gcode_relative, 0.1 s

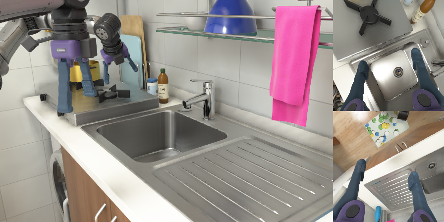R 436 88 256, 0 0 -100, 0 100 0, 100. L 343 616 195, -4 55 -84, 80 52 30, 100. Camera 744 -507 435, -19 93 -31, 98 19 -3

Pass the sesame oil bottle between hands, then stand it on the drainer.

T2 G91 G1 X1.9 Y13.4 Z-4.6 A2.0 B1.4 C-3.3 S100.0
